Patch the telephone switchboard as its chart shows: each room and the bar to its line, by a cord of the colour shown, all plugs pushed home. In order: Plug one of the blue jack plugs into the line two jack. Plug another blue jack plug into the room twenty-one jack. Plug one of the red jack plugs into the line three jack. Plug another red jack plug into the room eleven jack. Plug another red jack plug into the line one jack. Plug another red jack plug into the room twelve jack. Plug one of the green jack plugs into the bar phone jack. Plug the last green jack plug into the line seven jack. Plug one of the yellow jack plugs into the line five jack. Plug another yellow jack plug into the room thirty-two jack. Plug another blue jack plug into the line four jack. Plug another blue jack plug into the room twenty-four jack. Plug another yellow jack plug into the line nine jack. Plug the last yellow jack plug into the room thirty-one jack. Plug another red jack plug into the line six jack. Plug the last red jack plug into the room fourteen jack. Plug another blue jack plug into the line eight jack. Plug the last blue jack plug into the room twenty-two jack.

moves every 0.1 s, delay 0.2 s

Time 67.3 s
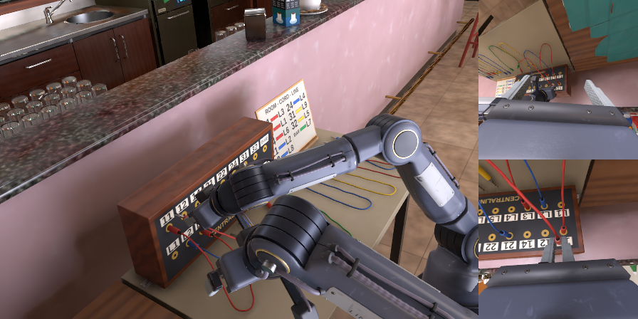C531 R456652449437564544443500418012e567608449 L489625377473580553411500454110e568610313

R495541494
R502544501500500500500e493507500
R503541504
R506534508
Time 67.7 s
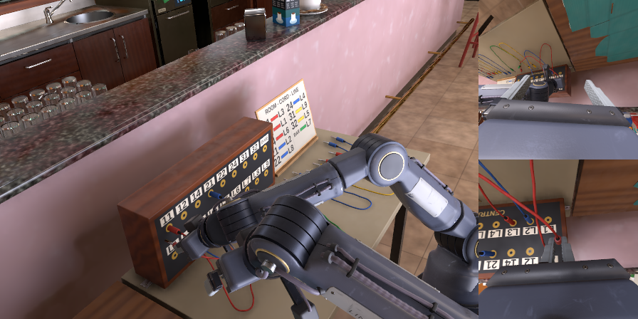C531 R449667441437564544443500418012e559615442 L489625377473580554411500454110e568610313

R509526512
R509519513
R507516512
R505509507
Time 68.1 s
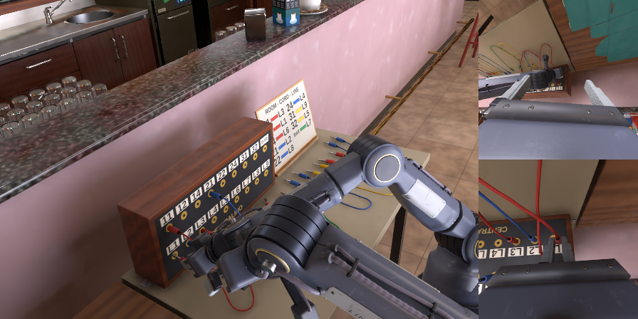C531 R451681444437564544443500418012e557616443 L489625377473580554411500454110e568610313

R503503503
hold
hold
hold
R501498501
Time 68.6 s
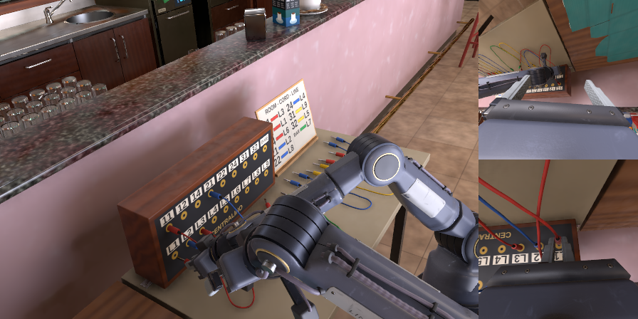C531 R452685447437564544442500418012e557616444 L489625377473580554411500454110e568610313

R500498502
R498498503
R497499504
R497499504
R497499504
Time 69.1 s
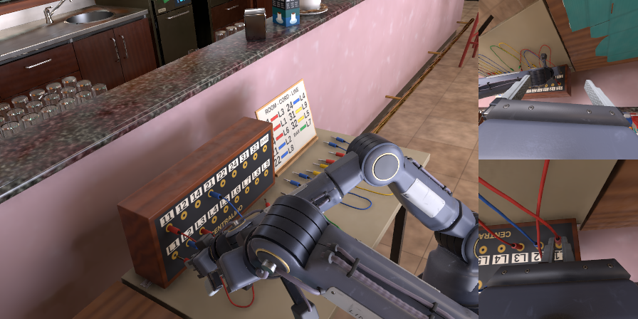C531 R452684448437564544442500418012e557616444 L489625377473580554411500454110e568610313

R496498504
R496499504
R496498504
R496498504
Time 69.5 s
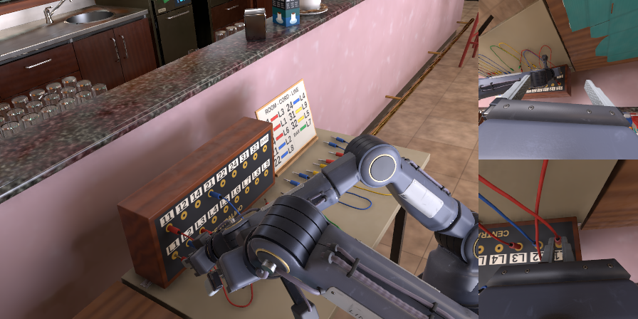C531 R450684449437564544443500418012e556617445 L489625377473580554411500454110e568610313

R496498504
R495498505
R495499505
R495498505
